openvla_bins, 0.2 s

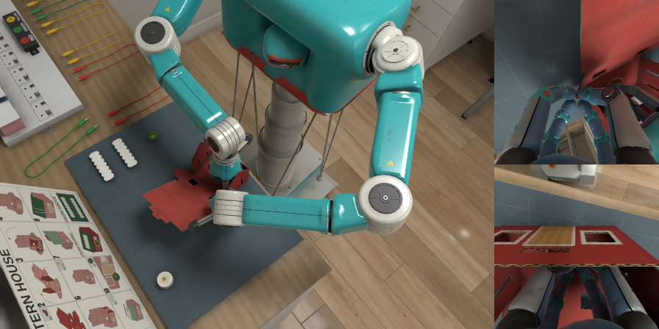R -59 42 1102, -5 49 87, 8 87 -49, 0, tips 0 -3 123, 6 0 123, 0 4 123, -6 0 123. L -52 108 1031, -9 10 99, -95 -31 -6, 8, tips 0 11 121, 11 0 122, 0 -10 121, -12 0 121. Base. Camera 1017, 4 -47 -88

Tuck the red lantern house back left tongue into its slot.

128 128 128 128 128 128 0 128 128 128 128 128 128 128 128 128 128 128 128 128 128 128 128 128 128 0 128 125 127 124 128 126 128 132 126 132 128 127 128 128 128
